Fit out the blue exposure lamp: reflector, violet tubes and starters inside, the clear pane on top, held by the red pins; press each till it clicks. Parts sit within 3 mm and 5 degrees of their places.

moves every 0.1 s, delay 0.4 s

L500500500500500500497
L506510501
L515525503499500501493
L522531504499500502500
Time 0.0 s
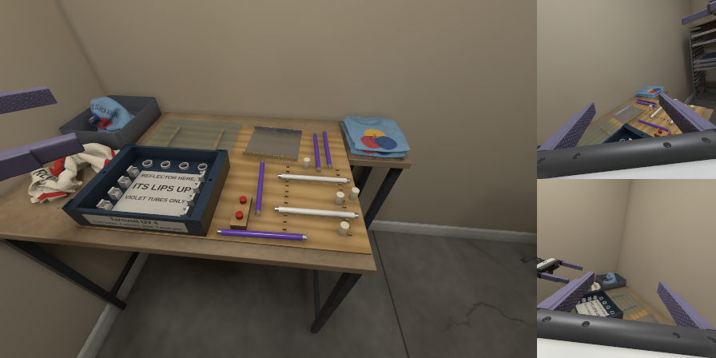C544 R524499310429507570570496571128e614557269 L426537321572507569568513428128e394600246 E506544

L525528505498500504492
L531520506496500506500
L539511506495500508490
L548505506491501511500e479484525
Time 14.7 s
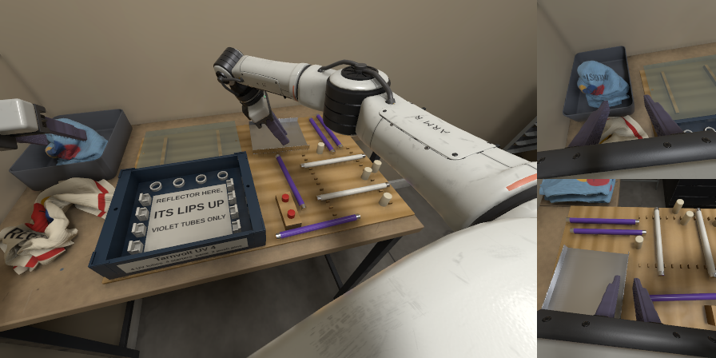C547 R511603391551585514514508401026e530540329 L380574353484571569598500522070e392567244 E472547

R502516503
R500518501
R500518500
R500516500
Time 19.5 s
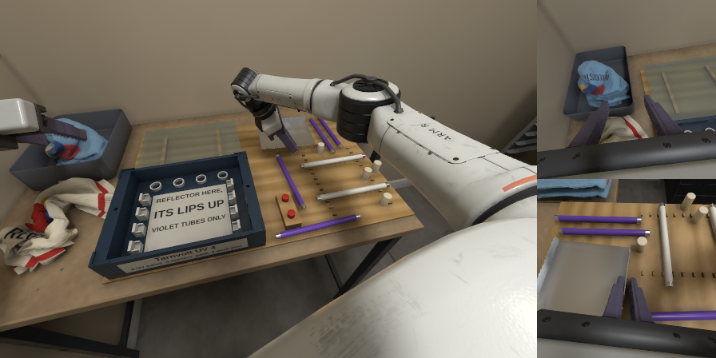C547 R519614393552584514514508401002e537545330 L380574353484571569597500523070e392567244 E472547

R497468499500496500500
R490457496501487500500
R482456492500477500500
R476463489500471500500
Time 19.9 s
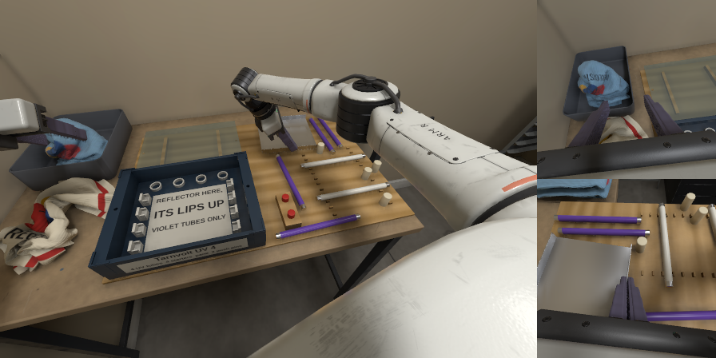C547 R519609392552584515515508401001e538544330 L380574353484571569597500523070e392567244 E472547

R473473488500468500500
R471482487499466499500
R470486487499465499500e518487499
R470489486500466500500
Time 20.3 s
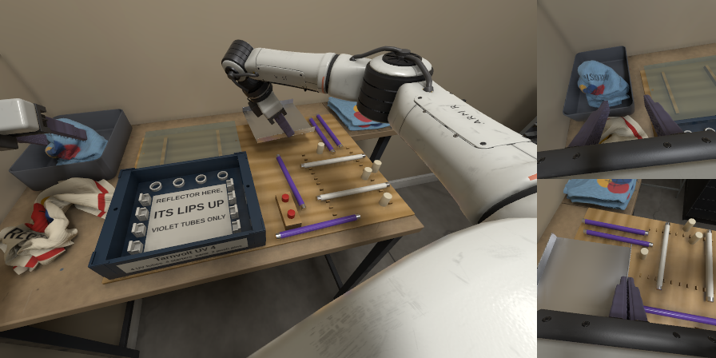C547 R512594389545584529544508410001e547534332 L380574353484571569597500523070e392567244 E472547

R470490485500466500500
R469491485499466500500
R469493485499466500500
R469494484500466500500
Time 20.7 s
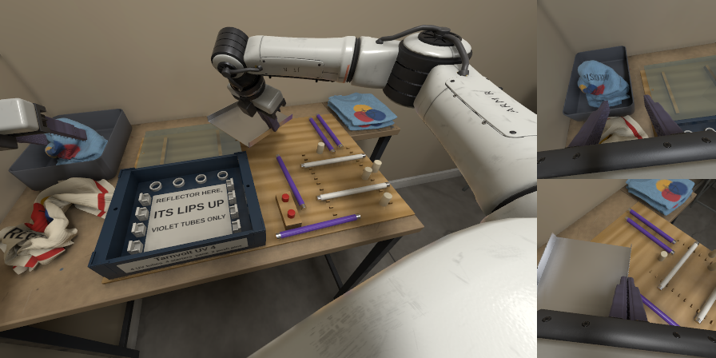C547 R499587384525584548583507445001e555529332 L380574353484571569597500523070e392567244 E472547

R469495483500466499500
R470496482500466499500
R469498481500465500500e510501499
R470499481500465500500e509501499
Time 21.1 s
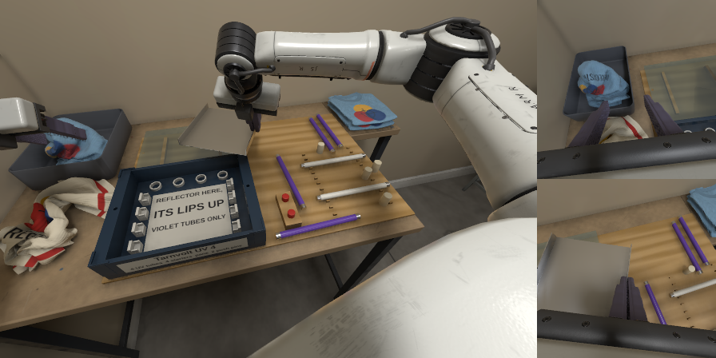C547 R486584377498585553600506494001e562528332 L380574353484571569597500523070e392567244 E472547

R470499480500465500500e508502499
R471500480500465500500e503505500
R471500480500466500500e499507501
R471501479500466501500e496505501
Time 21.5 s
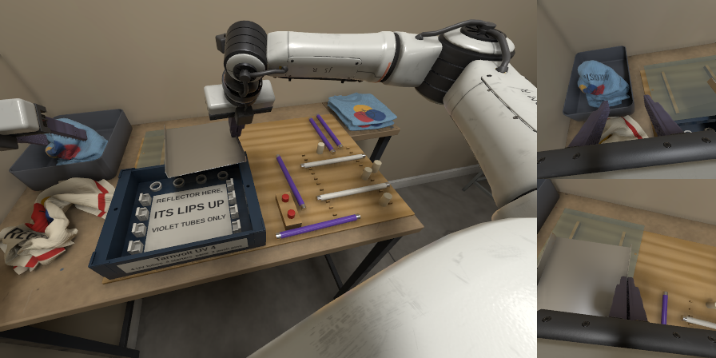C547 R471583367470585543586504551001e565528331 L380574353484571569597500523070e392567244 E472547

R472503478501465501500e490508502
R473504479501465500500e487511502
R473506478501465500500e481510502
R474510478501465500500
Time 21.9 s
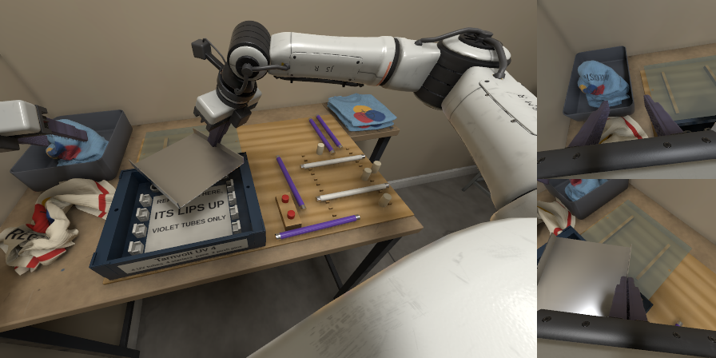C547 R458584358453585523548503587001e565531332 L380575353484571569597500523070e392567244 E472547

R476514479500467501500
R482521483500475501500
R489524490500485501500
R495516495500493501500
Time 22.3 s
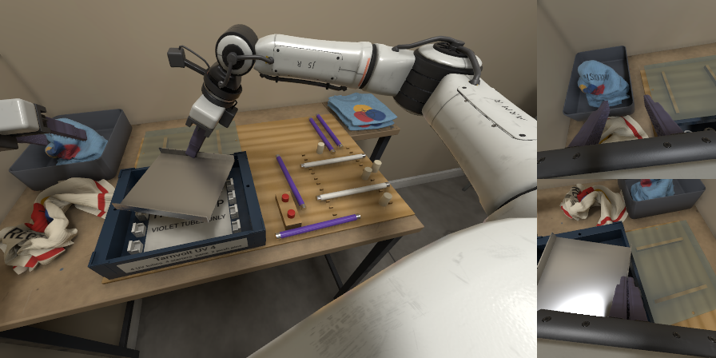C547 R448586350448585500504502600001e556534332 L380574353484571569597500523070e392567244 E472547

R499505499
hold
hold
R500505499500500499500
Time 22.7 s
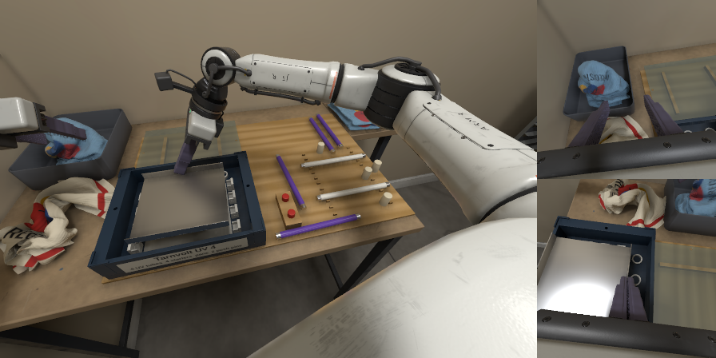C547 R442595345449585486477502597001e549541332 L380574353484571569597500523070e392567244 E472547

R500510499
R501515499500500499500
R501518500
R500519500
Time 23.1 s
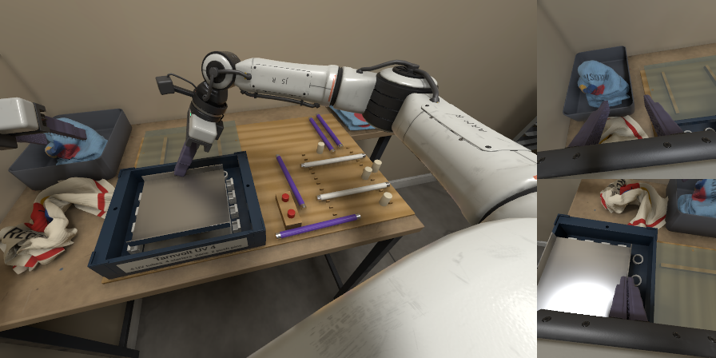C547 R442596345449585487477502597001e549541332 L380574353484571569597500523070e392567244 E472547

R500516500
R500512499
R500508500
R500505500
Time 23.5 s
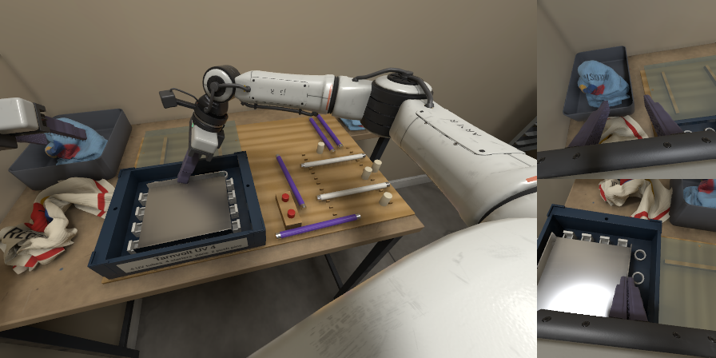C547 R442603345449585487477501597001e548544332 L380574353484571569597500523070e392567244 E472547

hold
hold
R501500500
hold
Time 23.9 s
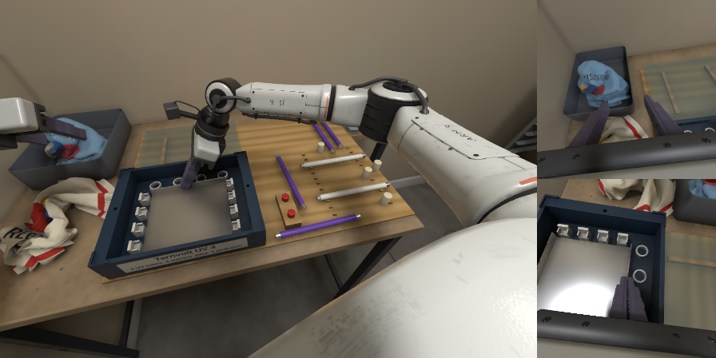C547 R442607345449585487477501597001e548547332 L380574353484571569597500523070e392567244 E472547

hold
R500500499500500500511
hold
R500500500
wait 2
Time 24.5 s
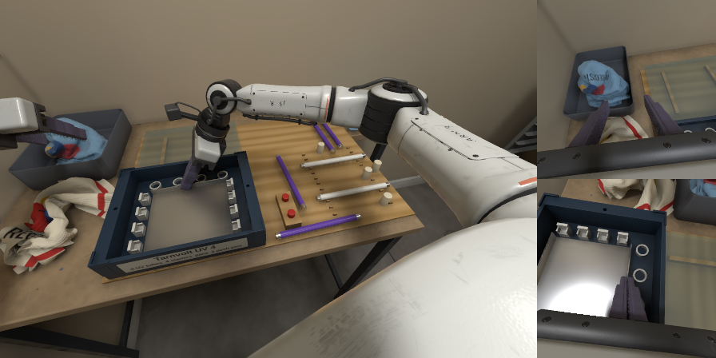C547 R442608345449585487477501597001e549547332 L380574353484571569597500523070e392567244 E472547

hold
hold
hold
R504486501500503500500
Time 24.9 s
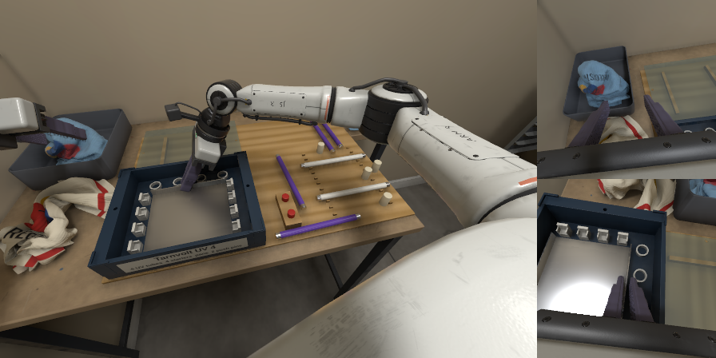C547 R442608345449585487477501597012e549547332 L380574353484571569597500523070e392567244 E472547

R510472502500507500503
R524469506500516501500
R538475509500524503511
R546481510500529504500
R548487510500531503508
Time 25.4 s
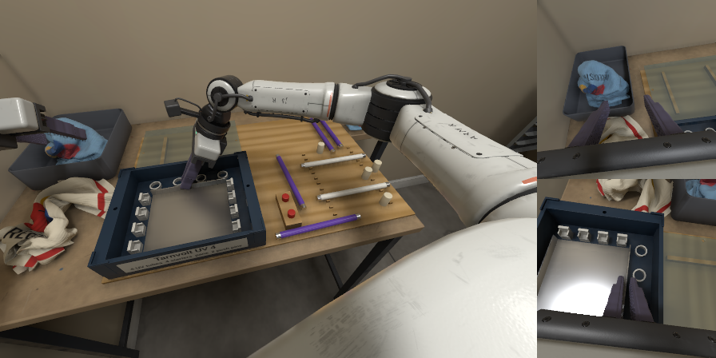C547 R444602345448585490482501598012e552544332 L380574353484571569597500523070e392567244 E472547

R549493510500532503500
R549496511501532503505
R551499511501532503500e535496484
R551501511502532502500
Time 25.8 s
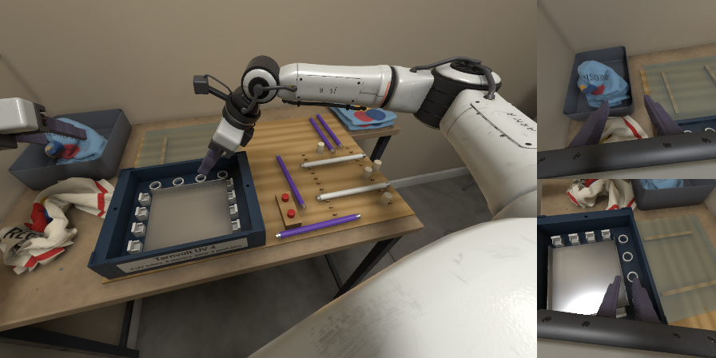C547 R466592350445582516529500596031e574538330 L380574353484571569597500523070e392567244 E472547

R552504511502532502500
R552508511502532502500
R552513511503531501500
R549519509503529501500
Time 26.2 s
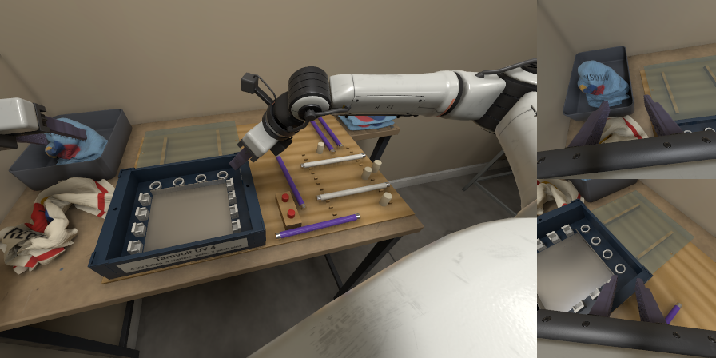C547 R488592355456579543570500571036e591537323 L380574353484571569597500523070e392567244 E472547

R535525506502521500500
R519527503501512500500
R507518501e497503501
R502507500
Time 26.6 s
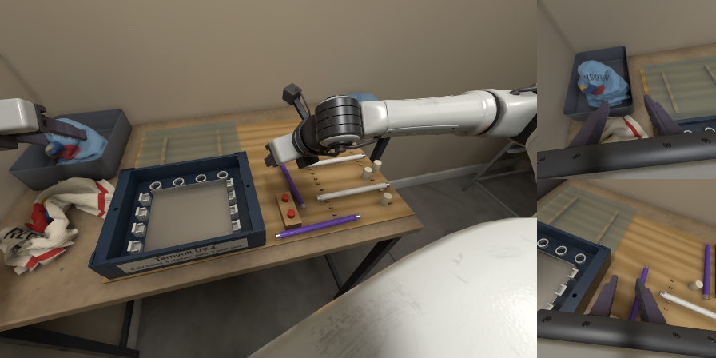C547 R507597358475576560592500539036e599541317 L380574353484571569597500523070e392567244 E472547

hold
hold
R500509501499500499500
R499517501
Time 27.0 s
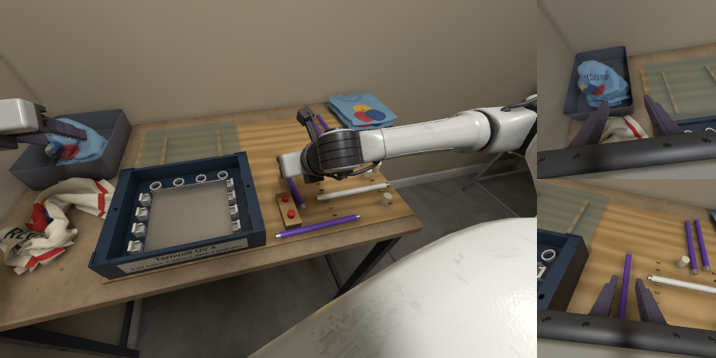C547 R513605359481575563596500529036e600543317 L380574353484571569597500523070e392567244 E472547

R499520500
R500518499
R500511500
hold
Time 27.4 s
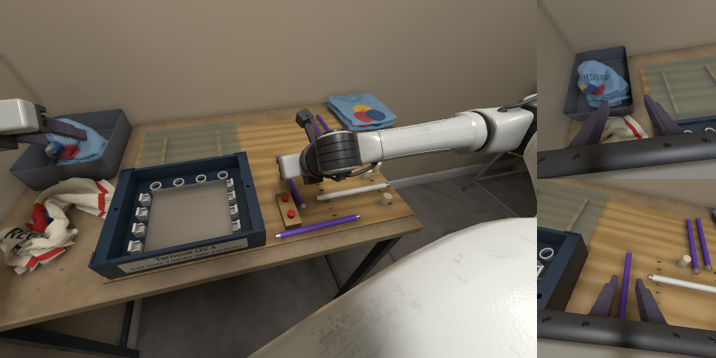C547 R512610360482576563596499529036e599544317 L380574353484571569597500523070e392567244 E472547

hold
R500500499500500500464
hold
R500500500
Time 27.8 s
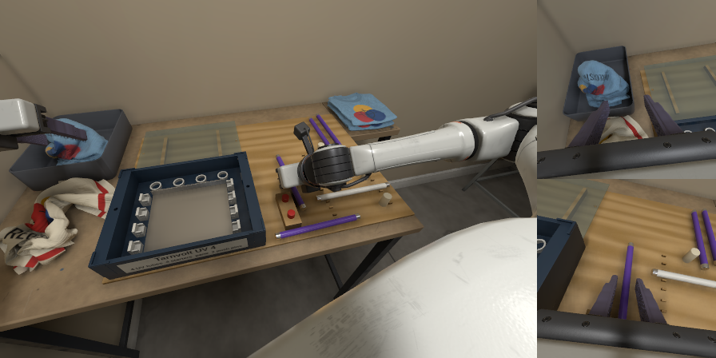C547 R512614360482576563596499529036e598546318 L380574353484571569597500523070e392567244 E472547

hold
hold
hold
hold
hold
